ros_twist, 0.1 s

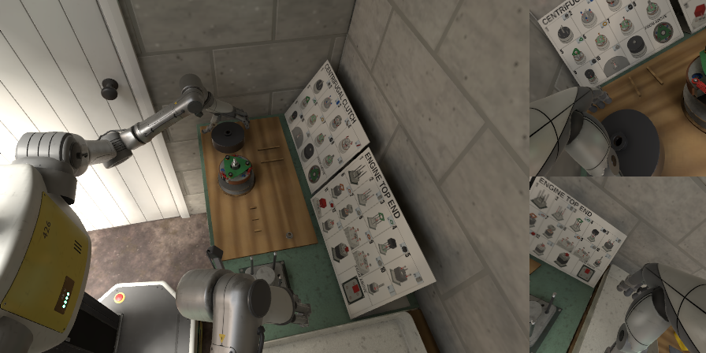R 553 -96 311, 0 0 -100, 100 0 0, 104, tips 9 -10 133, 25 112 135, 7 113 135, -11 113 131. L 444 634 75, -3 -10 -99, -97 -23 5, 104, tips 6 32 119, 25 -134 119, 6 -135 120, -11 -135 116. Base. Camera 511 -262 1041, 6 57 -82, 100 -7 2

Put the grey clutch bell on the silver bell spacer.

right_twist: {linear: {x: 0.000, y: 0.000, z: 0.000}, angular: {x: 0.00, y: 0.00, z: 0.00}}
right_gripper: {position: 0.104}
right_thumb: {thumb_x: 0.000, thumb_y: 0.000, thumb_z: 0.000}
right_index: {index_x: 0.000, index_y: 0.000, index_z: 0.000}
right_middle: {middle_x: 0.000, middle_y: 0.000, middle_z: 0.000}
right_ring: {ring_x: 0.000, ring_y: 0.000, ring_z: 0.000}
left_twist: {linear: {x: 0.000, y: 0.000, z: 0.000}, angular: {x: 0.00, y: 0.00, z: 0.00}}
left_gripper: {position: 0.104}
left_thumb: {thumb_x: 0.000, thumb_y: 0.000, thumb_z: 0.000}
left_index: {index_x: 0.000, index_y: 0.000, index_z: 0.000}
left_middle: {middle_x: 0.000, middle_y: 0.000, middle_z: 0.000}
left_ring: {ring_x: 0.000, ring_y: 0.000, ring_z: 0.000}
cmd_vel: {linear: {x: 0.000, y: 0.000}, angular: {z: 0.00}}
